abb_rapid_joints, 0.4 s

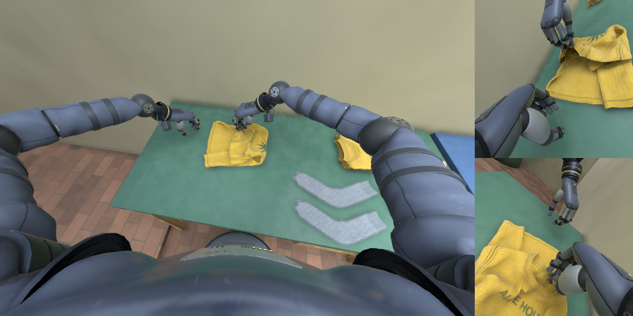R joints 73 21 -86 68 105 -49 -46, 598 8 894, 2 9 -100, 16 98 9, 0, tips 16 46 122, 22 58 126, 4 56 125, -13 52 121, -28 54 109. L joints 81 56 -103 92 96 -32 -17, 575 232 884, 2 -3 -100, -68 73 -4, 30, tips 15 -24 125, 21 -69 125, 4 -69 125, -12 -70 121, -28 -71 110. Torso joints 717. Base. Head 3 58. Camera 119 3 1414, 53 3 -85, 5 -100 0
T_ROB_R: MoveAbsJ [72.8,21.3,-85.8,68.3,104.8,-49.0,-45.9], vmax, fine, tool0;
T_ROB_R: g_MoveTo 0.0;
T_ROB_R: Set_thumb [15.8,46.0,121.8];
T_ROB_R: Set_index [22.3,58.1,125.6];
T_ROB_R: Set_middle [3.8,56.4,124.8];
T_ROB_R: Set_ring [-12.6,51.8,121.1];
T_ROB_R: Set_little [-28.1,54.1,108.8];
T_ROB_L: MoveAbsJ [81.3,55.7,-103.1,91.8,95.9,-31.7,-17.1], vmax, fine, tool0;
T_ROB_L: g_MoveTo 30.0;
T_ROB_L: Set_thumb [14.9,-24.4,124.7];
T_ROB_L: Set_index [21.4,-69.5,125.5];
T_ROB_L: Set_middle [4.1,-69.2,125.3];
T_ROB_L: Set_ring [-12.2,-69.5,121.5];
T_ROB_L: Set_little [-27.7,-71.5,109.5];
Set_torso [717.4];
Set_base [0.0,0.0,0.0];
Set_head [3.0,58.1];

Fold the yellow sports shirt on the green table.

T_ROB_R: MoveAbsJ [76.6,25.9,-86.0,73.9,106.5,-51.0,-43.5], vmax, fine, tool0;
T_ROB_R: Set_thumb [17.1,58.4,116.4];
T_ROB_R: Set_index [20.7,45.6,120.7];
T_ROB_R: Set_middle [4.4,52.0,122.5];
T_ROB_R: Set_little [-28.0,54.5,108.8];
T_ROB_L: MoveAbsJ [81.2,55.7,-103.2,91.8,95.8,-31.6,-17.1], vmax, fine, tool0;
T_ROB_L: g_MoveTo 29.8;
T_ROB_L: Set_thumb [15.0,-25.0,124.7];
T_ROB_L: Set_middle [4.2,-68.7,125.2];
T_ROB_L: Set_ring [-12.2,-68.9,121.4];
T_ROB_L: Set_little [-27.7,-70.8,109.5];
Set_torso [718.5];
Set_head [2.8,58.1];
